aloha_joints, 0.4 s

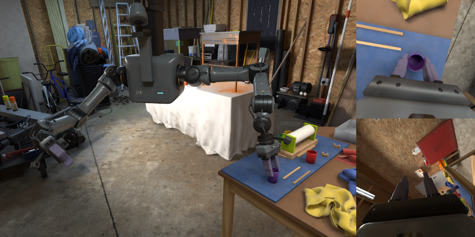R joints 48 24 -28 67 -46 18 -29, 716 -75 223, 48 88 0, -37 20 -91, 40. L joints 23 95 -40 98 -62 -15 -34, 391 653 57, 21 27 -94, 78 -62 0, 40. Torso joints 308. Base. Camera 1276 504 613, -90 -26 -35, -26 96 -4
[0.403, 1.661, -0.690, 1.709, -1.082, -0.255, -0.593, 0.43, 0.834, 0.414, -0.496, 1.175, -0.795, 0.313, -0.505, 0.42, 0.308, 0.000, 0.000, 0.000]

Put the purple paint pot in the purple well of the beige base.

[0.458, 1.716, -0.599, 1.745, -1.226, -0.197, -0.569, 0.32, 0.834, 0.414, -0.496, 1.175, -0.795, 0.314, -0.506, 0.42, 0.308, 0.000, 0.000, 0.000]
